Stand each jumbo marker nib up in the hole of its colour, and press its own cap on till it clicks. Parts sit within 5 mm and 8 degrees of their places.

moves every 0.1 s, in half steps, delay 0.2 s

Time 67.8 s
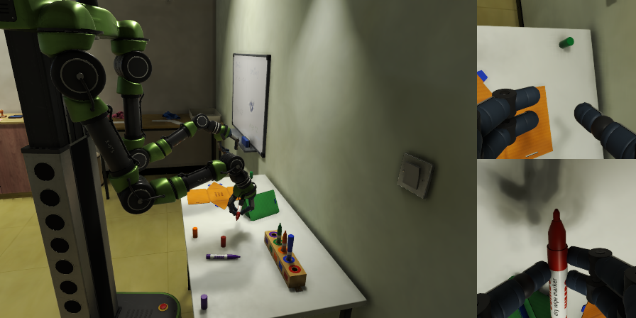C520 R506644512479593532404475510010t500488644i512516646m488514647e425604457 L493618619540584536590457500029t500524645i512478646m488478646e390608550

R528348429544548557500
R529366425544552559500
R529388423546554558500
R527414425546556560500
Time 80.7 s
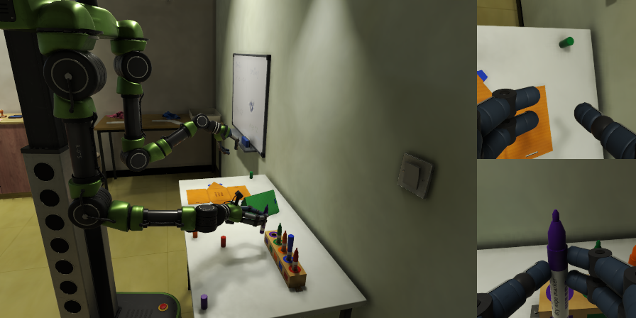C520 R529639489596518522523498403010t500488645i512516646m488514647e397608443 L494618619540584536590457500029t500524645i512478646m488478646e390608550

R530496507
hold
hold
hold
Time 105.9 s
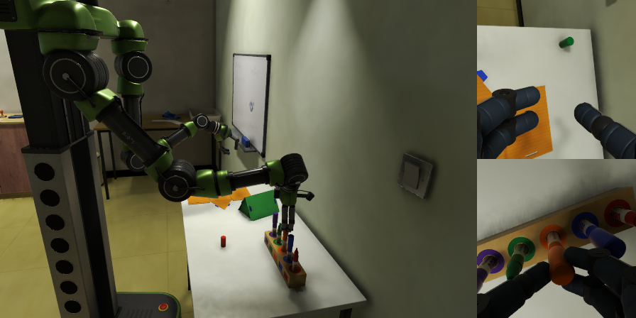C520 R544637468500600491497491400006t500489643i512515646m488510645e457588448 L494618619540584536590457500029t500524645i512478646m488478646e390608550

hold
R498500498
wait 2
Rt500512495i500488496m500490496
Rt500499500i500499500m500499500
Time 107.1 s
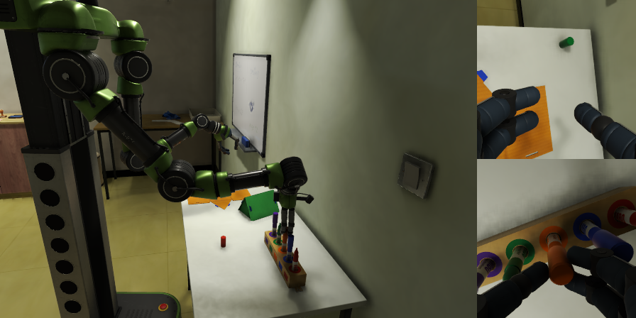C520 R544640468500600491498491400014t500485644i512519647m488514646e457588448 L493618619540584536590457500029t500524645i512478646m488478646e390608550

Rt500496501m500504501
hold
R498490500t500499501
R496474500
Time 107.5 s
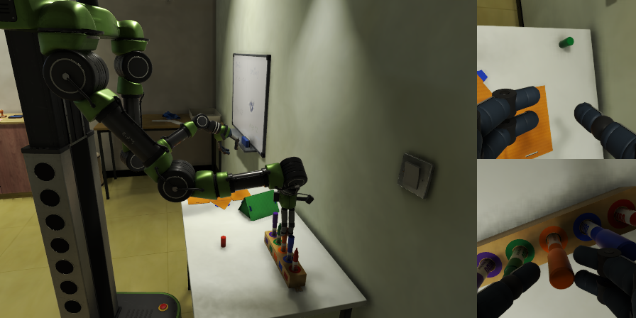C520 R544640468500600491497491400028t500477645i512523646m488523647e457588448 L493618619540584536590457500029t500524645i512478646m488478646e390608550

R476468507
R441474520502500500500
R403492531504500500500
R377514540506500500500
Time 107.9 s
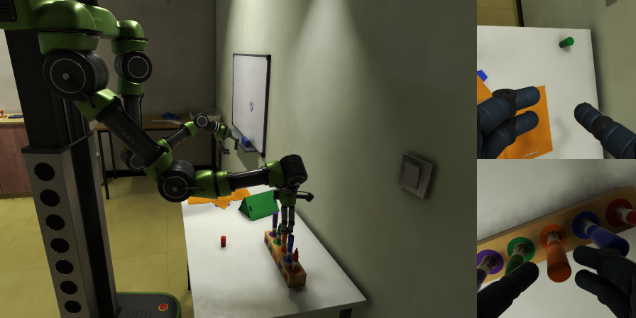C520 R542636469501600492497492400029t500476645i512522647m488523647e455590448 L494618619540584536590457500029t500524645i512478646m488478646e390608550

R363530543506500500500
R358540547506500502500
R356542547506500502500
R356542547508500502500
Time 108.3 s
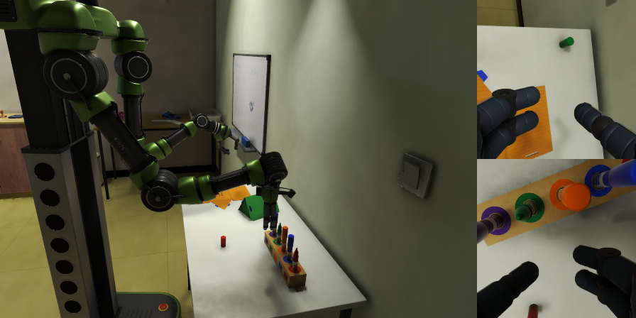C520 R524639475501600494497494400029t500476645i512522647m488523647e436600449 L493618619540584536590457500029t500524645i512478646m488478646e390608550

R361544545
R369548542506500502500
R393550534
R429550522504500500500
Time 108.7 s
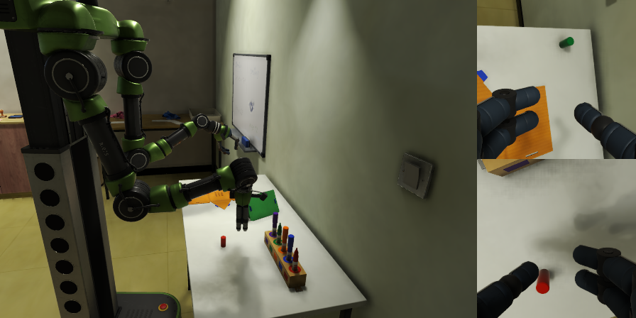C520 R502646483501600498497498400029t500476645i512522647m488523647e416607447 L493618619540584536590457500029t500524645i512478646m488478646e390608550

R462540511
R484526505
R494512500
hold
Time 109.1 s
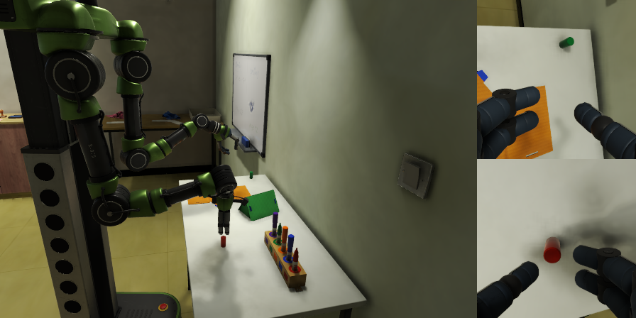C520 R490653487501600499497499400029t500476645i512522647m488523647e407608446 L493618619540584536590457500029t500524645i512478646m488478646e390608550

hold
hold
hold
hold
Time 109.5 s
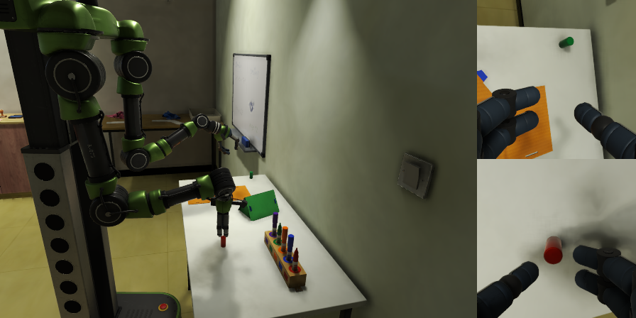C520 R490654487500600500497500400029t500476645i512522647m488523647e407608446 L493618619540584536590457500029t500524645i512478646m488478646e390608550

hold
hold
hold
hold
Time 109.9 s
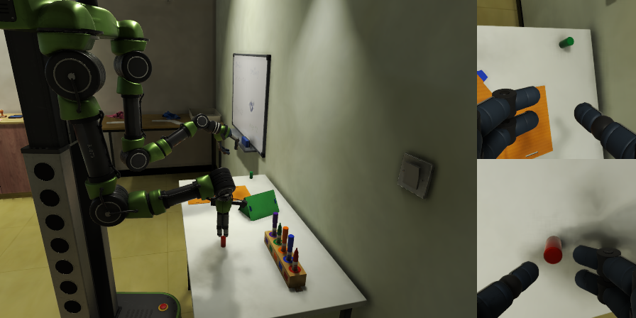C520 R490654487500600500497500400029t500476645i512522647m488523647e407608446 L493618619540584536590457500029t500524645i512478646m488478646e390608550

hold
R498512504
R498526506502500502500
R498538508
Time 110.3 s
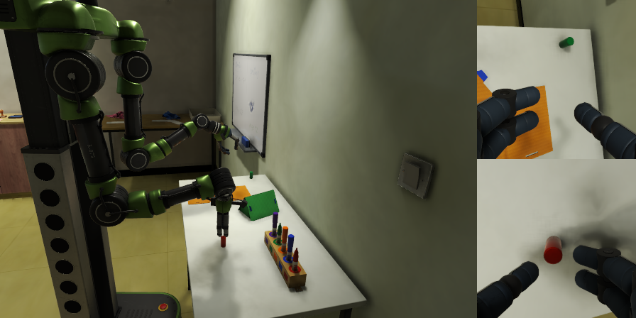C520 R490654487500600500497500400029t500476645i512522647m488523647e407608446 L493618619540584536590457500029t500524645i512478646m488478646e390608550

R498540506
R498540502
R498536500
R498524498
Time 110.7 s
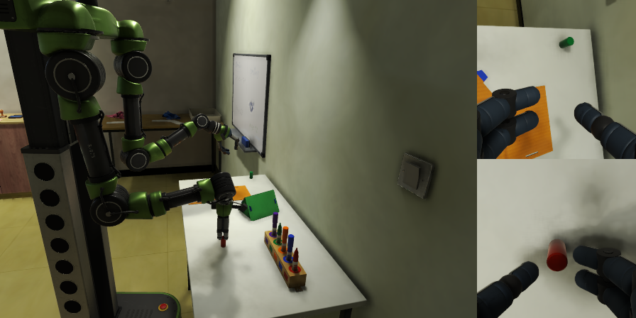C520 R490660488499600500497500400029t500476645i512522647m488523647e407608446 L493618619540584536590457500029t500524645i512478646m488478646e390608550

hold
R498504498
hold
hold
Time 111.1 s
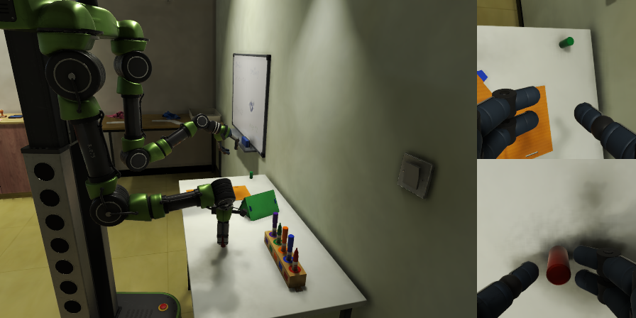C520 R490664488499600500497500400029t500476645i512522647m488523647e407608446 L493618619540584536590457500029t500524645i512478646m488478646e390608550

hold
Rt500505500i500495500m500495500
hold
Rt500505500i500495500m500495500
Rt500505500i500495500m500495500
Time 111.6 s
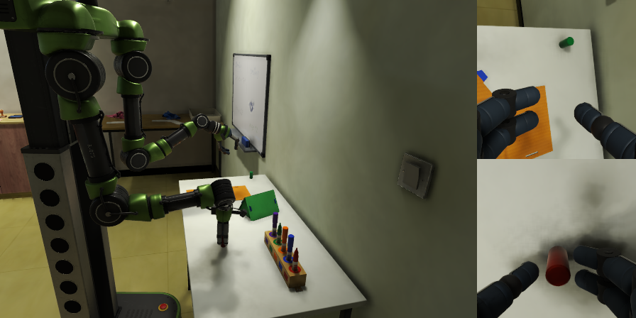C520 R490664488499600500497500400025t500478645i512520647m488521647e407608446 L493618619540584536590457500029t500524645i512478646m488478646e390608550

Rt500505500i500495500m500495500
Rt500505500i500495500m500495500
Rt500505500i500495500m500495500
Rt500501500i500499500m500499500
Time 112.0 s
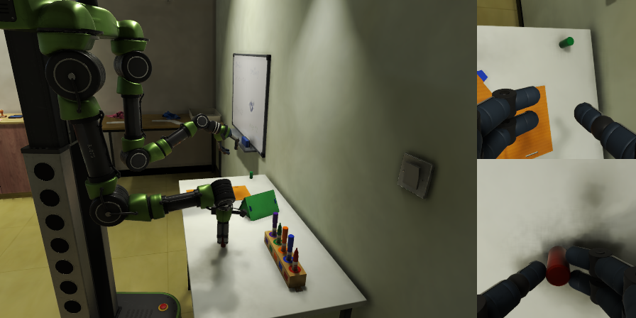C520 R490664488499600500497500400014t500484646i512515647m488515647e407608446 L493618619540584536590457500029t500524645i512478646m488478646e390608550

Rt500511495i500492496m500492496
Rt500521488i500484492m500484492
Rt500528483i500478489m500477489
Rt500526485
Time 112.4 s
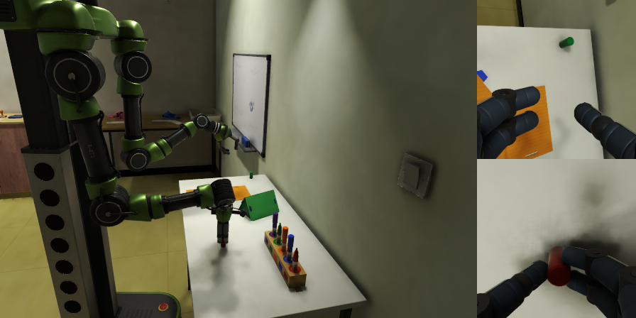C520 R490664488499600500497500400009t500486645i512513646m488513646e407608446 L493618619540584536590457500029t500524645i512478646m488478646e390608550

R500488500t500524487m500477489
R500466498t500523488
R512434492500502500500
R527400479498504500500
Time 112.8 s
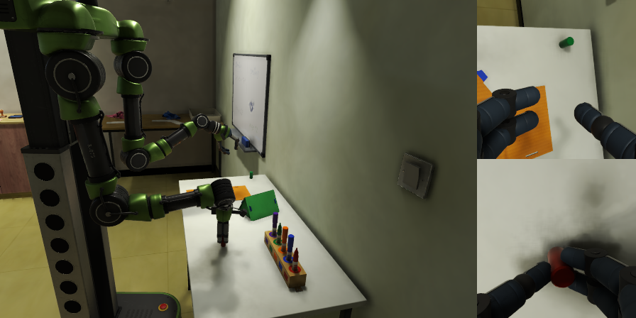C520 R490662488499600500497500400007t500489643i512512646m488514646e407608446 L493618619540584536590457500029t500524645i512478646m488478646e390608550

R545374464498506500500
R562360452498508500500
R578360439498510500500
R596372429496512500500
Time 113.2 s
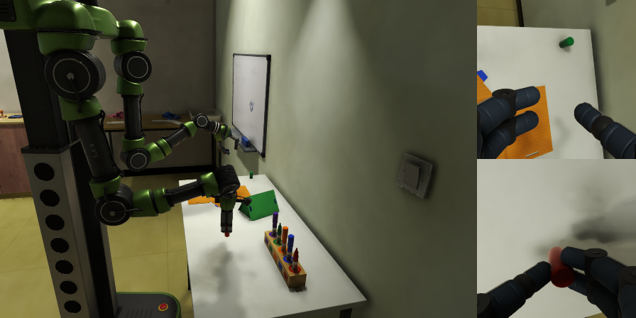C520 R496645484500600500495500400007t500489643i512512646m488514646e413607447 L493618619540584536590457500029t500524645i512478646m488478646e390608550

R611398416494514500500
R625428406494516500500
R635458399494516500500
R641482395494518500500m500476488
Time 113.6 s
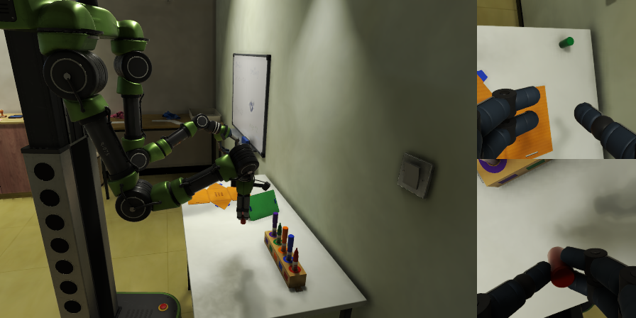C520 R513628472499600498487498401007t500489643i512512646m488514646e431602447 L493618619540584536590457500029t500524645i512478646m488478646e390608550

R642496393494518500500
R640506393494518500500
R627508406496516498500
R599508425496512498500
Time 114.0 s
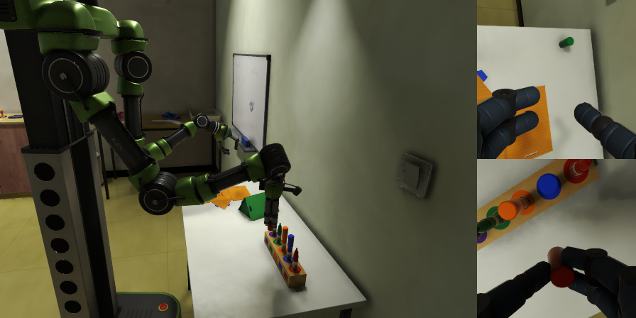C520 R533626457498600495479495402007t500489643i512512646m488514646e445596444 L494618619540584536590457500029t500524645i512478646m488478646e390608550

R566506448496508498500
R535504471
hold
R502500498500502498500
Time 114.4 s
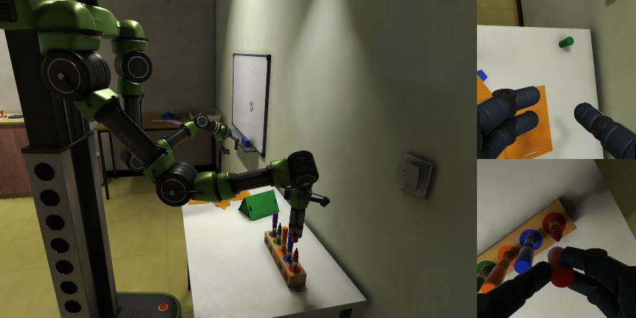C520 R549627445497600493472493404007t500489643i512512646m488514646e460585438 L494618619540584536590457500029t500524645i512478646m488478646e390608550

Rt500522489
R498500500
R498502500
R500514502496500502500
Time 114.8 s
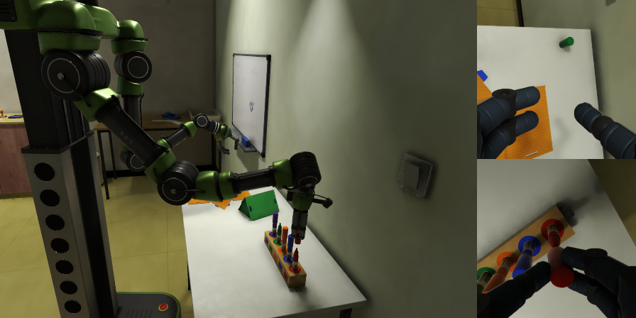C520 R550627444498600493472493404007t500489644i512512646m488514646e461585438 L493618619540584536590457500029t500524645i512478646m488478646e390608550

R502528504492500504500
R502540504
R500546502
R498548500
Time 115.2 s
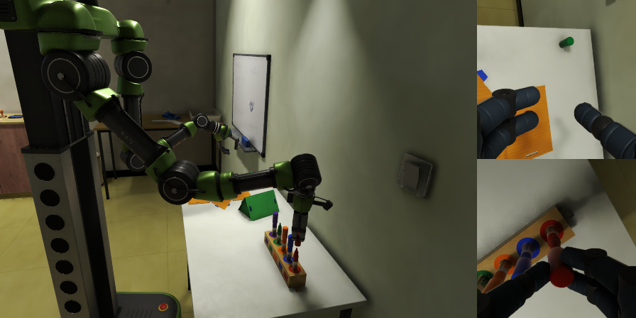C520 R550630445497600491472491405007t500488644i512512646m488513646e461584439 L493618619540584536590457500029t500524645i512478646m488478646e390608550

R498546500
R498544500
R498538500
R498534500
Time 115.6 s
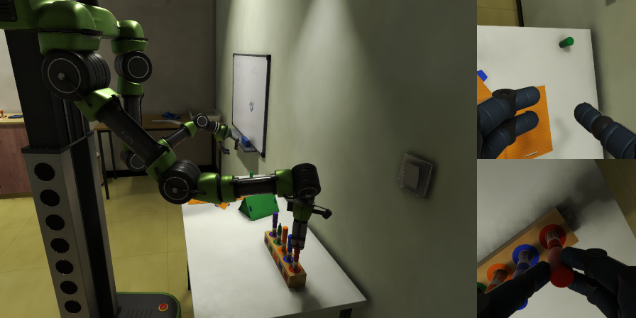C520 R550639445496599490472489405007t500488644i512512646m488513646e461584439 L493618619540584536590457500029t500524645i512478646m488478646e390608550

R496536500
R494534498
R496528498t500524487m500478491
R496502498
